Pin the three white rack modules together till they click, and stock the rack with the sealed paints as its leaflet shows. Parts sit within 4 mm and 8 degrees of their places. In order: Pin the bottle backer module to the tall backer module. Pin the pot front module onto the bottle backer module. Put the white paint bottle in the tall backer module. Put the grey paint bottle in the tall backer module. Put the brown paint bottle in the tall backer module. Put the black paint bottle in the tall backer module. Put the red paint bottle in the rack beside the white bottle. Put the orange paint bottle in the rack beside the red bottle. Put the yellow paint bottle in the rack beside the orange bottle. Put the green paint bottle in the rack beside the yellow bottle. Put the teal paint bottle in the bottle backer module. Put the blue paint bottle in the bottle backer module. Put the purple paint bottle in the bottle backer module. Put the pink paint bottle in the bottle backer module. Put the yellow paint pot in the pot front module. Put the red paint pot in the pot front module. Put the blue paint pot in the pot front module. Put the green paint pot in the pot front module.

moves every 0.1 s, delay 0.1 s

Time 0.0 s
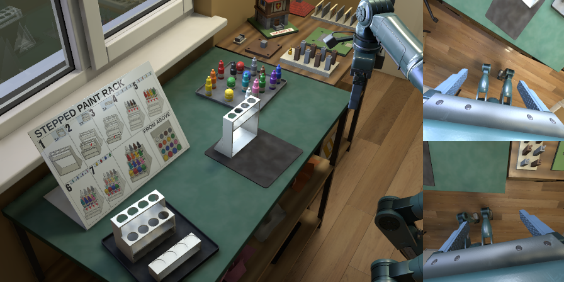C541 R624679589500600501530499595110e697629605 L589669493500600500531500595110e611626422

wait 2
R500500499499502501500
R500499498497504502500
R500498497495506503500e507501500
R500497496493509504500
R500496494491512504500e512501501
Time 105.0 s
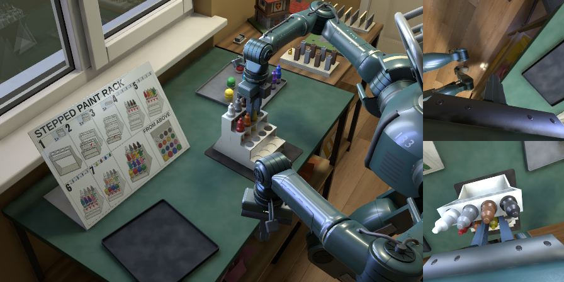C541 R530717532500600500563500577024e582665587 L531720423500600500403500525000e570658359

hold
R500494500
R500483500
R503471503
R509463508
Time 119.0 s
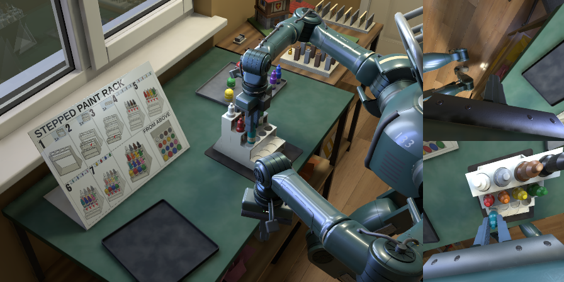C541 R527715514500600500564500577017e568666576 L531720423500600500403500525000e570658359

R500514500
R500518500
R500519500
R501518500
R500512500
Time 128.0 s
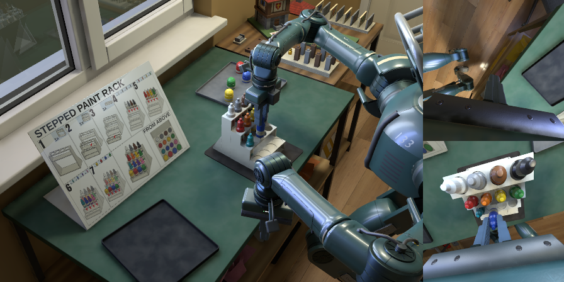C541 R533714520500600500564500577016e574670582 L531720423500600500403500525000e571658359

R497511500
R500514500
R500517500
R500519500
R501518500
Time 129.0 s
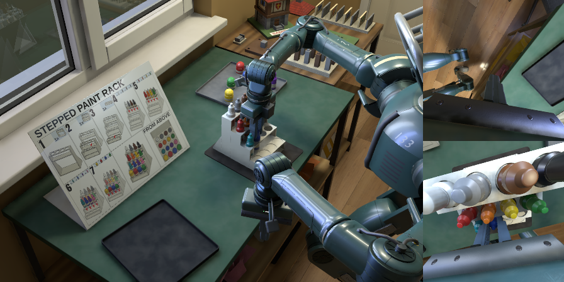C541 R532726520500600500563500578016e574674583 L531720423500600500403500525000e571658359

R500500500500500500510
R500500500500500500506
hold
hold
R500494500e500493499
R500483500
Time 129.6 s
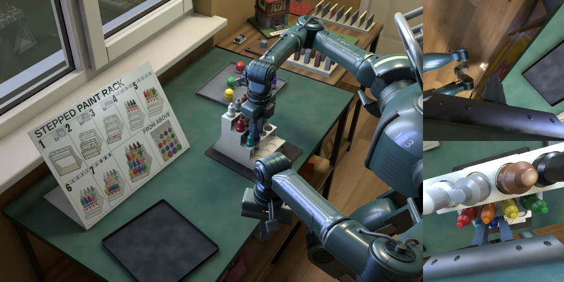C541 R532726521500600500563500578022e574673583 L531720423500600500403500525000e570658359

R502471503
R507462507
R514462516
R523469527
R527480538
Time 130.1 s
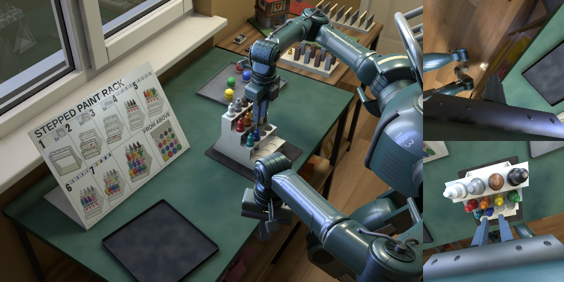C541 R537709526500600500563500578022e581668587 L531720423500600500403500525000e570658359

R526490544
R522499547
R518506549
R514511550
R510514551
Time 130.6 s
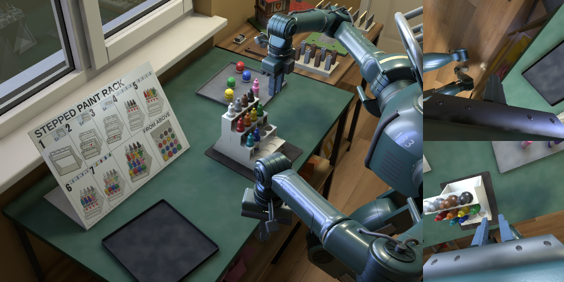C541 R549706550500600499563500578022e604675598 L531720423500600500403500525000e570658359

R507516551501500500514
R505516552
R503515550
R502515551
R502516551
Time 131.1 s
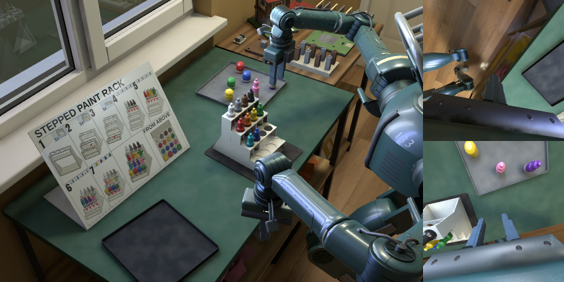C541 R552715578500600500563500578036e621680601 L531720423500600500403500525000e570658359

R502516551e516506500
R503515550e512507500 Le500502499
R505515548
R505512542
R506510532
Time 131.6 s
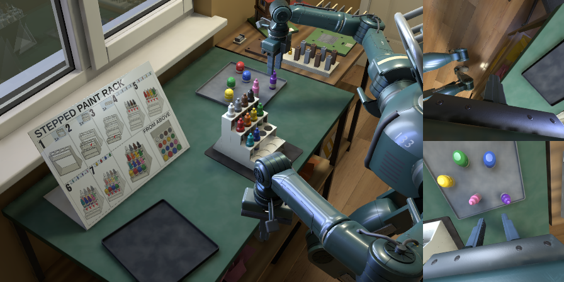C541 R554723605501600500563500578036e627683600 L531720423500600500403500525000e570658359

R503505518
R501502507
hold
R500500500
hold
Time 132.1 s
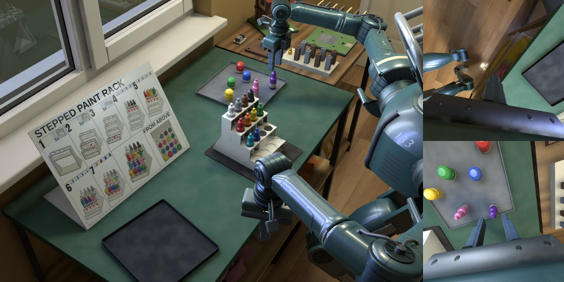C541 R556725612501600500563500578036e628683600 L531720423500600500403500525000e570658359

R500505500
R500515500
R500522500
R500522499
R500516499500500501464
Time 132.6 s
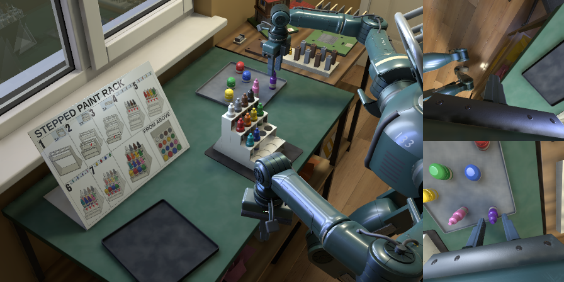C541 R556733612501600500563499578036e629683600 L531720423500600500403500525000e570658359

R499509500
hold
hold
hold
hold
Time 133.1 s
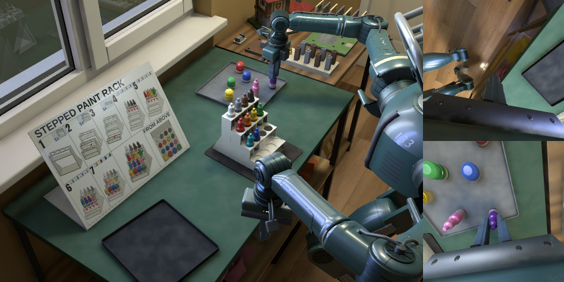C541 R555735612500600500563500578016e629683600 L531720423500600500403500525000e570658359

R500500500
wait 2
R500488499
R500475496
R499471483
R497474469
R497477458
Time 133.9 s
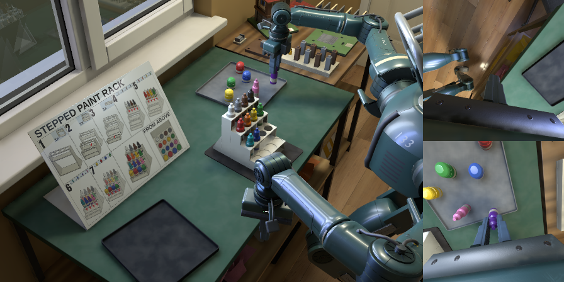C541 R555726607500600500563500578016e629682600 L531720423500600500403500525000e570658359

R499481451
R501483447
R502483446499500499500
R502483446
R501484447
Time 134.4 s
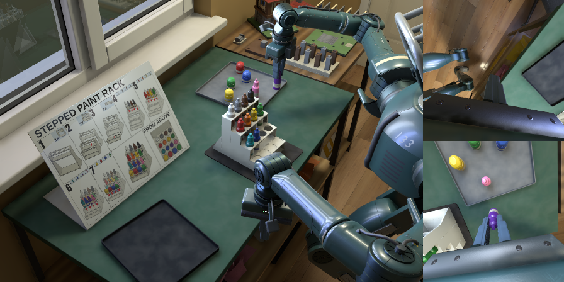C541 R555715580500600501563499578016e623681601 L531720423500600500403500525000e570658359

R500484447
R497483447
R493483447e460485493
R489484447e456480490
R484487449
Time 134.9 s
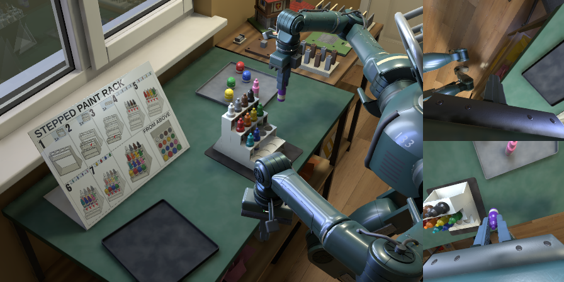C541 R553706551500600501563500578016e603674598 L531720423500600500403500525000e570658359

R479493452499500499500
R475506457
R475519464
R483525478
R491523490
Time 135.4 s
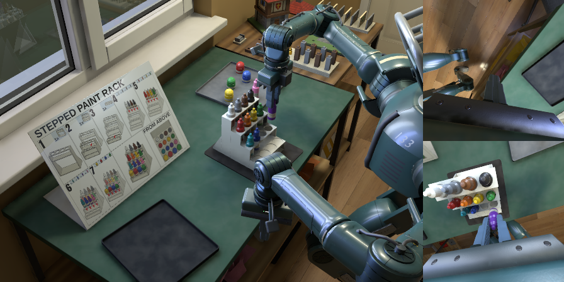C541 R541708528501600500563499578016e582669588 L531720423500600500403500525000e570658359

R497514497
R499505499
hold
hold
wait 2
R495502500
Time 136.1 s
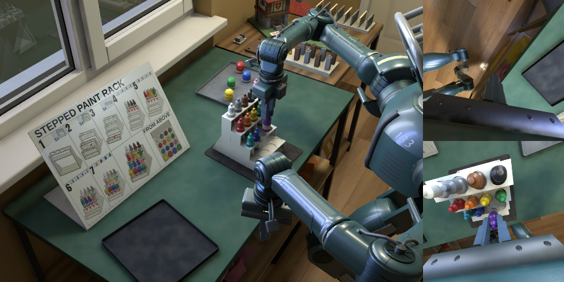C541 R540713526500600500563500578016e581671588 L531720423500600500403500525000e570658359

R491504501
R493507500
R497510500
R500514500
R500517500
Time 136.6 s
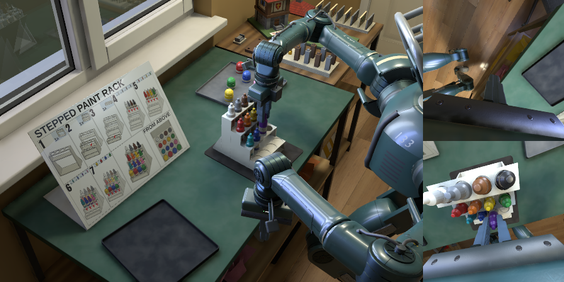C541 R537717527500600500563500578016e580672587 L531720423500600500403500525000e570658359

R500519500500501500500
R500518500
R500512500
R500506500
hold
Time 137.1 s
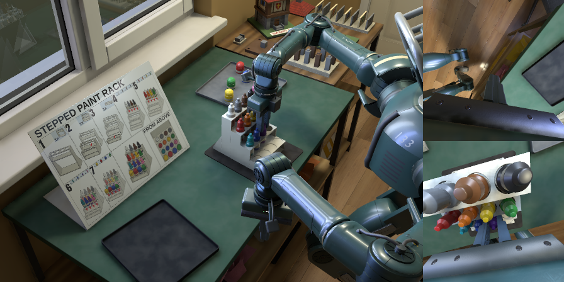C541 R537725527500600500564500577016e580675588 L531720423500600500403500525000e570658359

hold
R500500500
hold
R500500500500500500510
R500500500500500500506
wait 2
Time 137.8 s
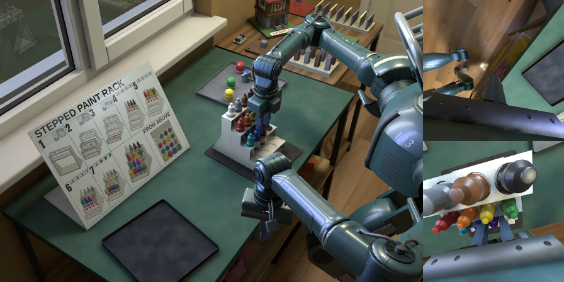C541 R537726527500600500564500577022e580675588 L531720423500600500403500525000e570658359

R500498500e501494500
R500488500e500492499
R501476501
R506466507
R511460515
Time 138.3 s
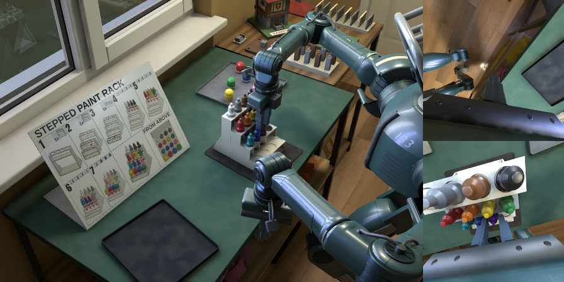C541 R538719527500600500564500577022e582672588 L531720423500600500403500525000e570658359

R516464527
R519473538
R516488546
R510500550
R502511551
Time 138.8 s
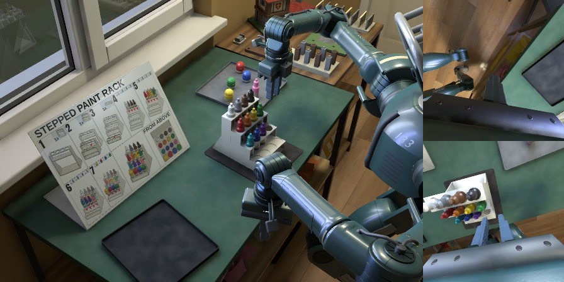C541 R546705546500600500564500577022e599674597 L531720423500600500403500525000e570658359

R496517550501500500514
R492520550
R489520549
R488521549
R488521548
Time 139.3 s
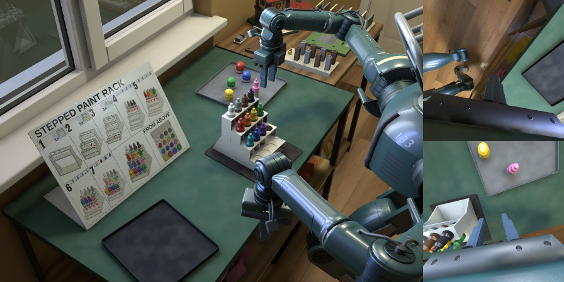C541 R543714573501600500564500577036e610679600 L531720423500600500403500525000e570658359

R489521548500500501500
R491519545
R494515536501500501500
R497511525
R499505512
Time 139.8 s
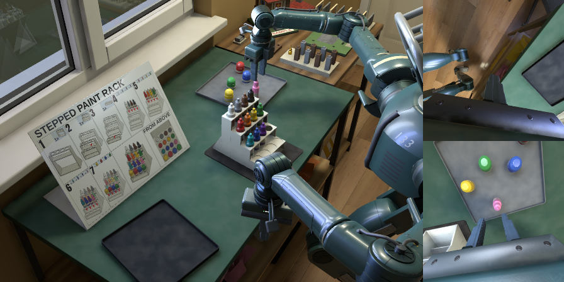C541 R539724596500600500563500577036e613680600 L531720423500600500403500525000e570658359

R499502504
R499500500
hold
R500502500
R499510501
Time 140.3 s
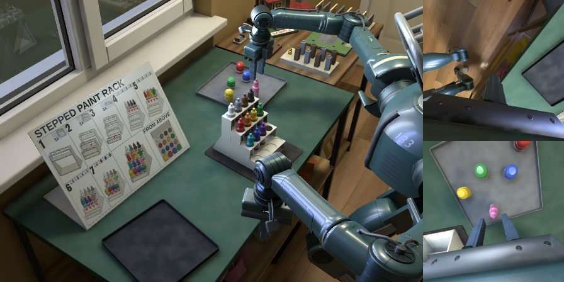C541 R539725598500600500563500577036e613680600 L531720423500600500403500525000e570658359

R499519501
R499522501
R500520500500500500464
R500513500
R500505500
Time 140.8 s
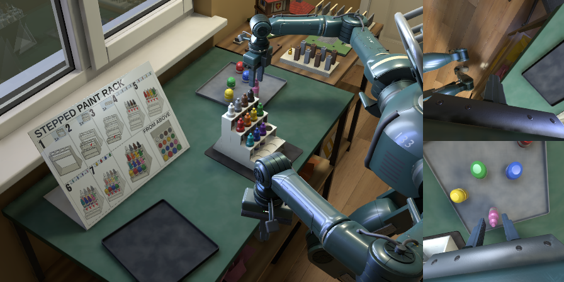C541 R538735598500600500563500577029e613681600 L531720423500600500403500525000e570658359

R500501500
hold
hold
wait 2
R500489499
R501478497
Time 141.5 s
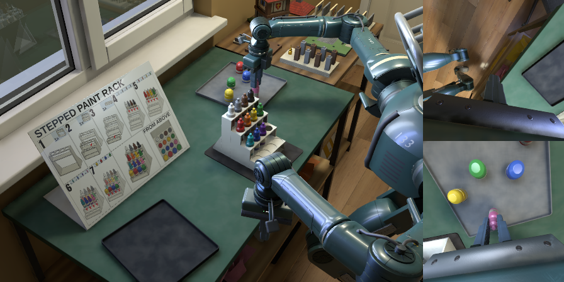C541 R538735598500600500563500577017e613681600 L531720423500600500403500525000e570658359

R503472487
R506472475
R510475465
R514479458
R517481455
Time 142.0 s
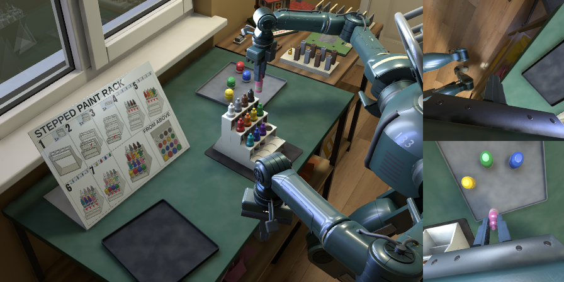C541 R541721586499600501564500577017e614680600 L531720423500600500403500525000e570658359

R518481455
R518481455499500499500
R516481454
R511482453
R507482452
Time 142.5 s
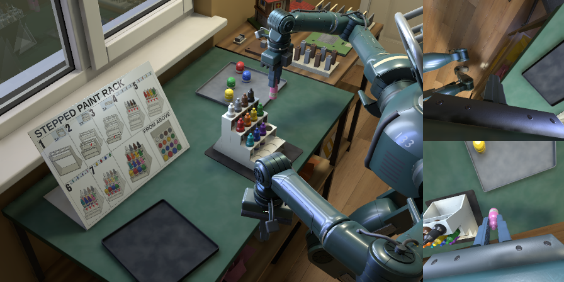C541 R550710561499600501564500577017e609678599 L531720423500600500403500525000e570658359

R500484451e465488491
R493489453
R487503458
R485516466
R489521480
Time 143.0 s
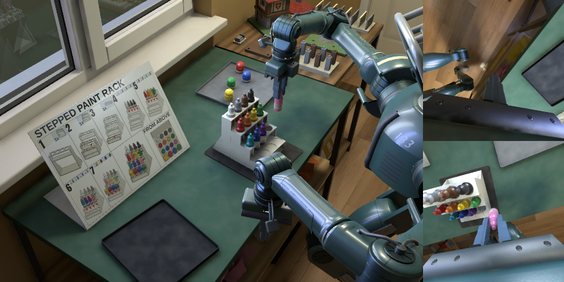C541 R548707537500600501564500577017e590674593 L531720423500600500403500525000e570659359

R494520490
R498512497
R499504499
hold
hold
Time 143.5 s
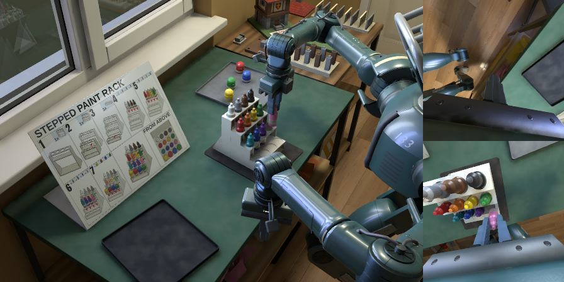C541 R545713533500600500564500577017e588675592 L531720423500600500403500525000e570659359

R495502501
R490505501
R492508500
R497510500500500500500
R500514500
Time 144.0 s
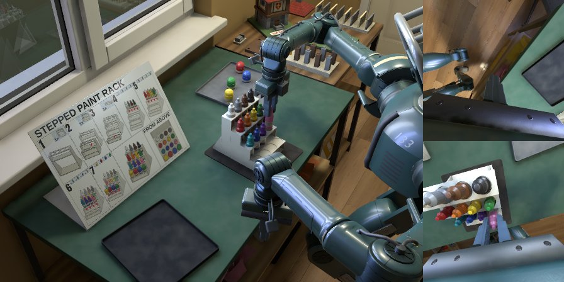C541 R542716533500600500563500577017e587676592 L531720423500600500403500525000e570659359

R500518500
R500519500
R500517500
R500512500
R500506500
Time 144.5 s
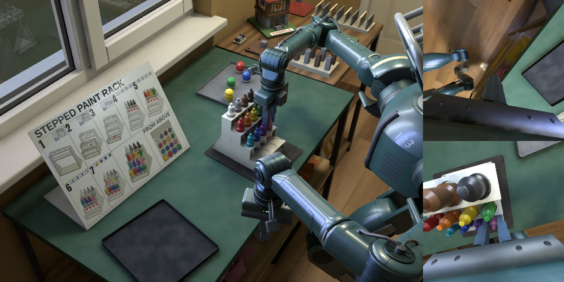C541 R542725533500600500563500577017e587679592 L531720423500600500403500525000e570659359

hold
R500500500
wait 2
R500500500500500500510
R500500500500500500506
hold
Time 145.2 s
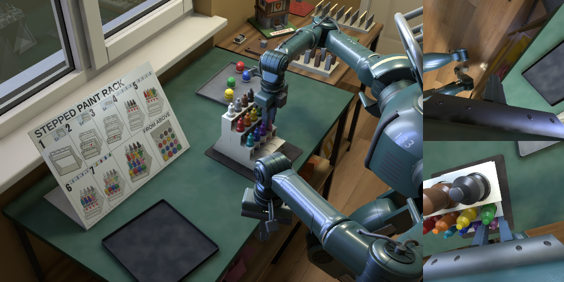C541 R542726533500600500563500577023e587679592 L531720423500600500403500525000e570659359

hold
R500493500
R500481500
R501467502
R502456505e500485499
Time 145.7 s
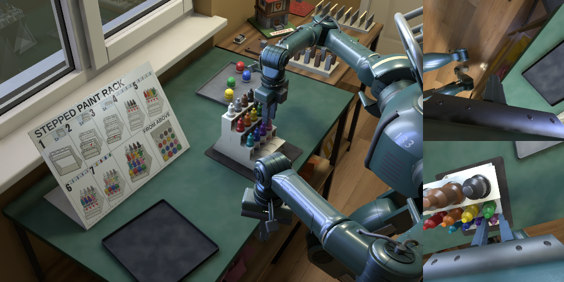C541 R543718533500600500563500577023e587677592 L531720423500600500403500525000e570659359

R504456517500498500500e509485503
R505468533500496500500
R502483546500495500500
R495495552500495500500
R487507551501495500500
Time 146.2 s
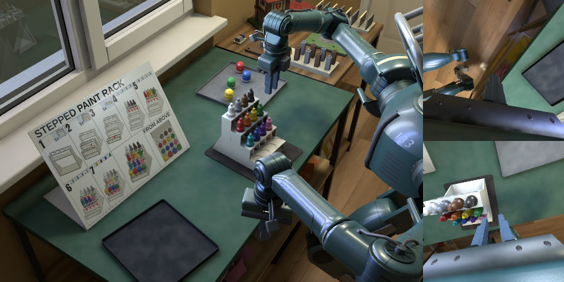C541 R543703552500600499558501581023e598675596 L531720423500600500403500525000e570659359

R480520546501494500500
R475529541501494500527
R472532539501495500500
R471533537501495500500
R470533536501495501500
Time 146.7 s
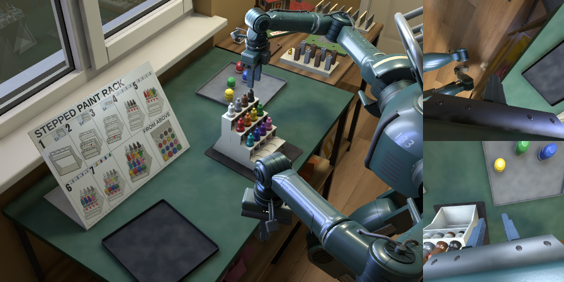C541 R530718575501600500549500587046e599679597 L531720423500600500403500525000e570659359

R471533536500495501500
R473533536500495501500
R477529532501496501500e486502495
R483522525501497501500
R490514515501498501500
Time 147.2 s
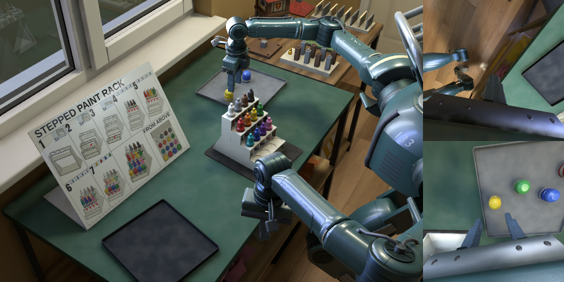C541 R518733592501600499542500591050e592681595 L531720423500600500403500525000e570658359

hold
hold
hold
hold
R500510500
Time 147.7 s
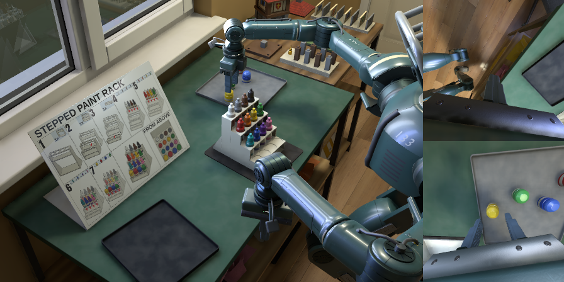C541 R517734594500600500541500591050e592681594 L531720423500600500403500525000e570658359

R500520500
R500523500
R500520500500500500460
R500513500500500500460
R500506500500500500460
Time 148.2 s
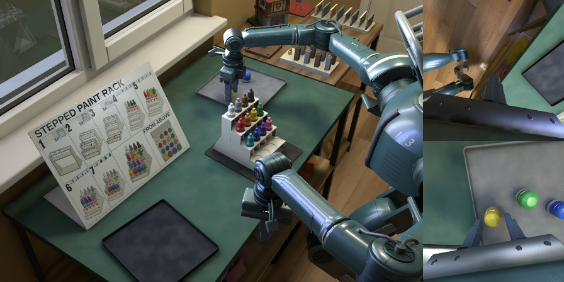C541 R517744594500600500541500591039e592684594 L531720423500600500403500525000e570658359

R500501500500500500461
hold
hold
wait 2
R501488499
R503476497
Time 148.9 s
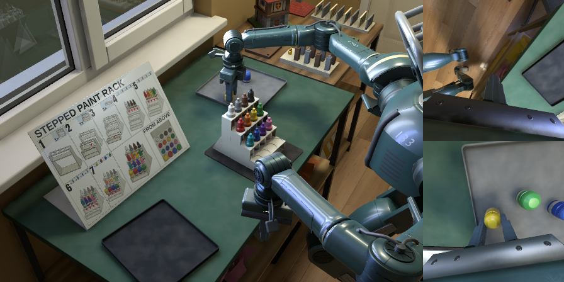C541 R517743594500600500541500591030e592683594 L531720423500600500403500525000e570658359

R511470489
R521472480
R531475472
R536479466
R537481464499499499500
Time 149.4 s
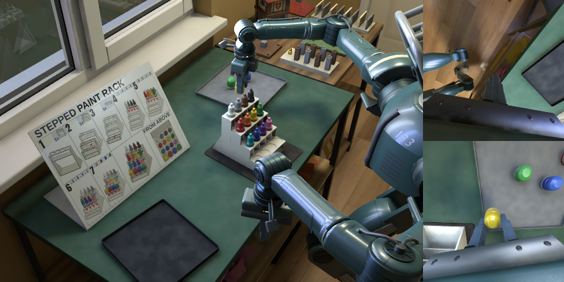C541 R529728582499600501541500591030e602680598 L531720423500600500403500525000e570658359

R536482462
R534481460
R532481459500499499500
R530482457
R526483455
